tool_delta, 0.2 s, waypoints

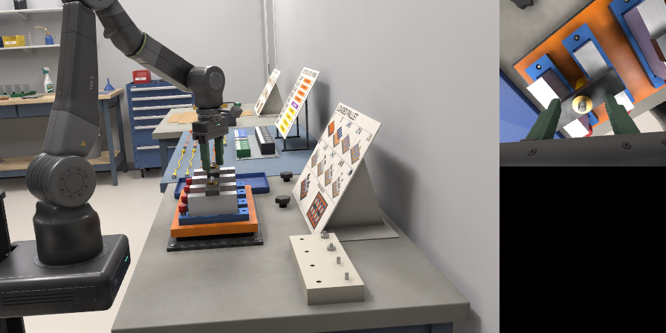R -118 318 1415, 0 100 0, -46 0 -89, 58. Base. Camera 454, -1 23 97, 100 6 0

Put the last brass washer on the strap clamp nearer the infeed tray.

R501497491500500500501 B500500500
